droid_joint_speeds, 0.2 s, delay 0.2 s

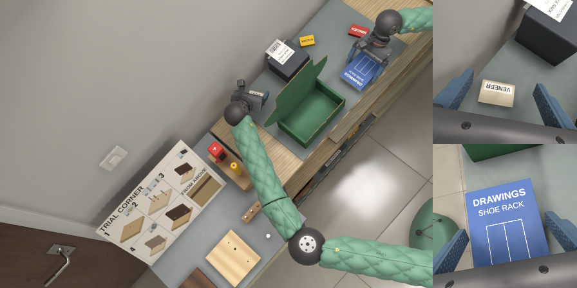R joints 57 51 -44 110 -86 84 -29, 751 -212 48, 10 56 -82, 99 -17 0, 110. L joints 94 28 -94 63 -53 57 -51, 1045 67 74, 18 -68 -71, -97 -26 0, 86. Torso joints 448. Base. Camera 488 527 1751, 32 -12 -94, -81 -55 -21

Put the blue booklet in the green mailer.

[0.00, 0.00, 0.00, 0.00, 0.01, 0.00, 0.00, 0.15, 0.00, 0.00, 0.00, 0.00, 0.00, 0.00, 0.00, 0.22, 0.000, 0.000, 0.000, 0.00]
